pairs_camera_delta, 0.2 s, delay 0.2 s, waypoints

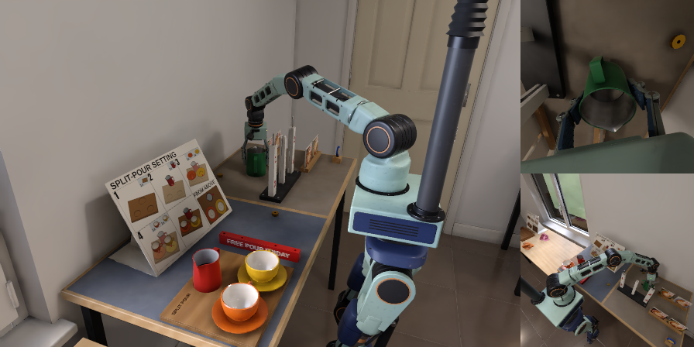R -19 -59 1726, 0 82 57, -100 0 0, 87. Base. Camera 734, 1 -91 -42

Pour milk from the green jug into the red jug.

position x=-1 y=-19 z=-16 rotation rx=+0.0 ry=+0.3 rz=+0.2 grip=-17 | base forward=+0 left=+0 turn_left=+0.0
